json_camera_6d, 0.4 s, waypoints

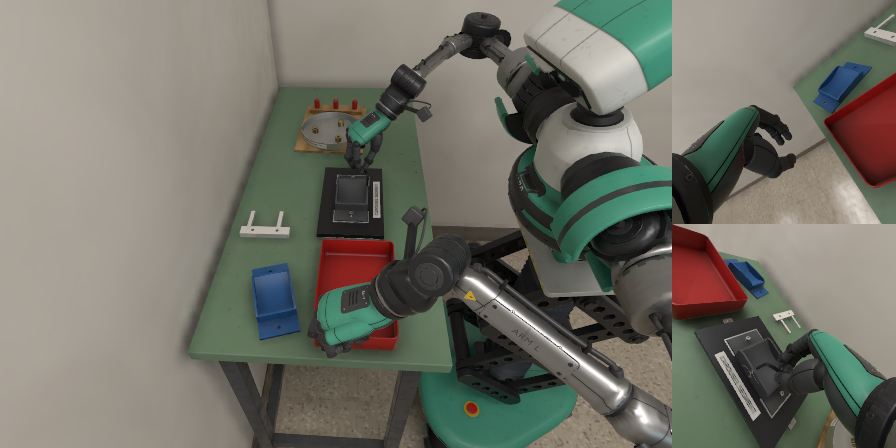R 65 -142 970, -5 73 68, -90 26 -35, 0, tips 15 39 124, 23 53 125, 6 54 126, -10 43 56, -22 41 51. L 14 167 578, 2 71 70, 100 4 -7, 21, tips 15 -29 124, 24 -65 125, 6 -64 125, -10 -40 66, -22 -39 60. Base. Camera 695, -2 -71 -71
{"right": {"position": [0.065, -0.142, 0.970], "rotation": [0.427, 0.637, -0.642, -0.903, 0.257, -0.345], "gripper": 0.000, "thumb": [0.015, 0.039, 0.124], "index": [0.023, 0.053, 0.125], "middle": [0.006, 0.054, 0.126], "ring": [-0.010, 0.043, 0.056], "little": [-0.022, 0.041, 0.051]}, "left": {"position": [0.014, 0.167, 0.578], "rotation": [0.077, -0.703, 0.707, 0.997, 0.040, -0.068], "gripper": 0.021, "thumb": [0.015, -0.029, 0.124], "index": [0.024, -0.065, 0.125], "middle": [0.006, -0.064, 0.125], "ring": [-0.010, -0.040, 0.066], "little": [-0.022, -0.039, 0.060]}, "base": [0.000, 0.000, 0.000]}

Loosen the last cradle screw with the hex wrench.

{"right": {"position": [0.074, -0.169, 0.998], "rotation": [-0.393, 0.658, -0.642, -0.918, -0.314, 0.240], "gripper": 0.000, "thumb": [0.016, 0.054, 0.119], "index": [0.022, 0.045, 0.122], "middle": [0.006, 0.046, 0.121], "ring": [-0.010, 0.043, 0.056], "little": [-0.022, 0.041, 0.051]}, "left": {"position": [0.013, 0.167, 0.578], "rotation": [0.077, -0.702, 0.708, 0.997, 0.040, -0.068], "gripper": 0.021, "thumb": [0.015, -0.029, 0.124], "index": [0.024, -0.064, 0.125], "middle": [0.006, -0.065, 0.125], "ring": [-0.010, -0.040, 0.066], "little": [-0.022, -0.039, 0.060]}, "base": [0.000, 0.000, 0.000]}
